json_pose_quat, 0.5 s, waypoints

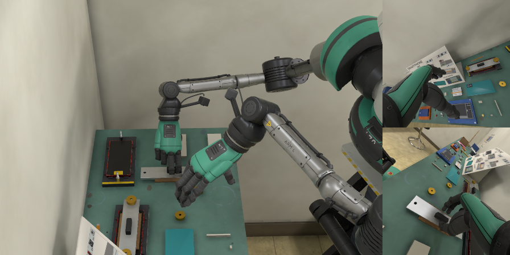R 454 -371 46, 1 0 -100, 32 95 1, 28, tips 15 25 124, 24 68 125, 6 69 125, -10 40 66, -21 39 60. L 490 -36 314, 0 0 -100, -100 0 0, 96, tips 15 12 123, 21 -106 124, 4 -106 125, -13 -107 122, -28 -104 102. Base. Camera 788 680 1183, -26 -70 -67, -94 34 1
{"right": {"position": [0.454, -0.371, 0.046], "rotation": [0.005, 0.161, 0.987, 0.002], "gripper": 0.028, "thumb": [0.015, 0.025, 0.124], "index": [0.024, 0.068, 0.125], "middle": [0.006, 0.069, 0.125], "ring": [-0.010, 0.040, 0.066], "little": [-0.021, 0.039, 0.060]}, "left": {"position": [0.490, -0.036, 0.314], "rotation": [0.000, 0.708, -0.707, 0.000], "gripper": 0.096, "thumb": [0.015, 0.012, 0.123], "index": [0.021, -0.106, 0.124], "middle": [0.004, -0.106, 0.125], "ring": [-0.013, -0.107, 0.122], "little": [-0.028, -0.104, 0.102]}, "base": [0.000, 0.000, 0.000]}

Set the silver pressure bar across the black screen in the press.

{"right": {"position": [0.454, -0.371, 0.030], "rotation": [0.006, 0.162, 0.987, 0.002], "gripper": 0.012, "thumb": [0.015, 0.032, 0.125], "index": [0.024, 0.059, 0.125], "middle": [0.006, 0.059, 0.125], "ring": [-0.010, 0.040, 0.065], "little": [-0.021, 0.039, 0.059]}, "left": {"position": [0.490, -0.037, 0.314]}}
